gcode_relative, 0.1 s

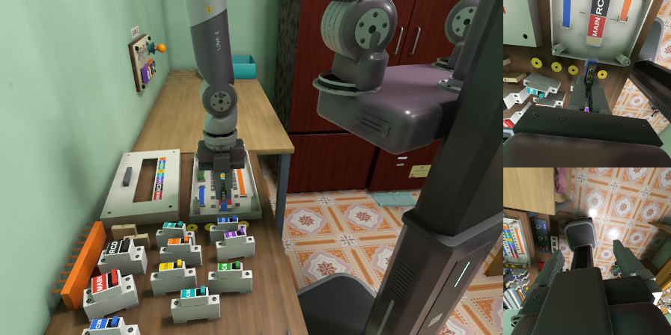R 387 -143 371, 0 0 -100, 0 -100 0, 94. L 137 430 107, -1 -1 -100, -36 -93 1, 13. Base. Camera -372 630 502, 75 -40 -52, -46 -89 2

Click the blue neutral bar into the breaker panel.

T2 G91 G1 X22.1 Y1.5 Z-1.6 A0.0 B0.0 C0.3 S0.0
